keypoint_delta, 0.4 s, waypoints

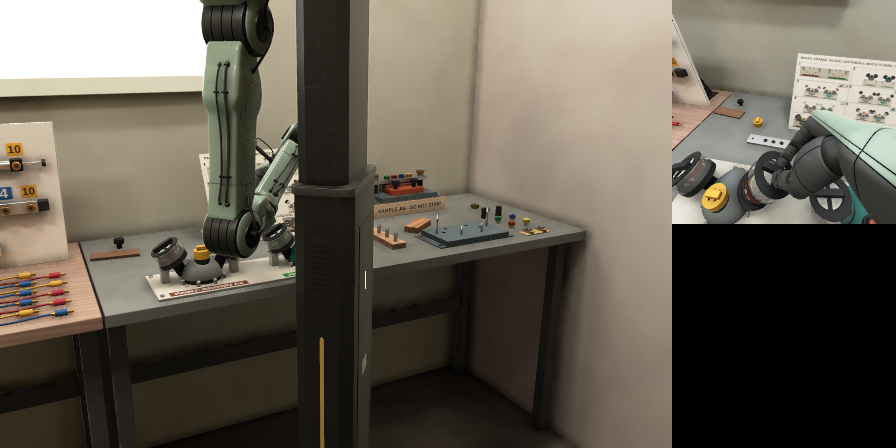R -248 413 1554, -45 86 -22, -31 8 95, 0, tips 20 41 149, 22 67 151, 8 54 75, -13 52 68. Base. Camera 568, 0 27 96, 100 0 0

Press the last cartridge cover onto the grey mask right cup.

R501504498501500497501500497t502510497i502489496m500500500r500499500 B500500500
